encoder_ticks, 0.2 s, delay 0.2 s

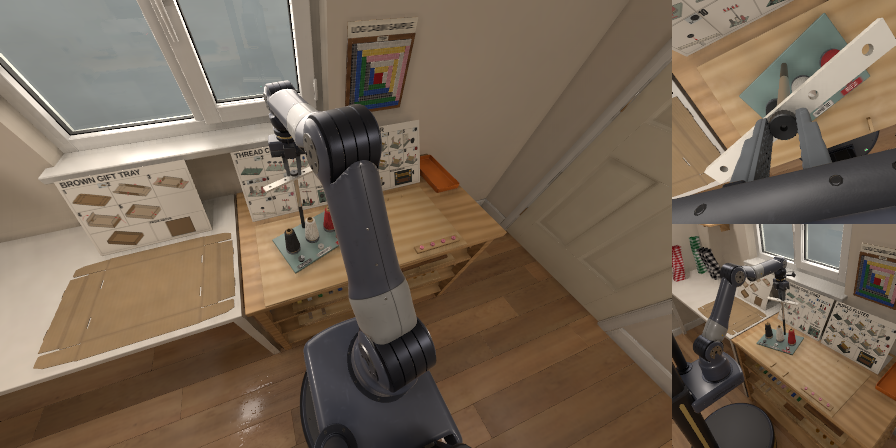R joints -8 44 50 0 86 15, 621 80 1070, 0 0 -100, -12 -99 0, 25. Torso joints 513. Base. Camera 14 131 1533, 60 -19 -78, -31 -95 0
1957,2552,2618,2050,3022,2217,25,513,0,0,2048

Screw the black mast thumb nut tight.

1957,2554,2616,2050,3024,2644,19,513,0,0,2048
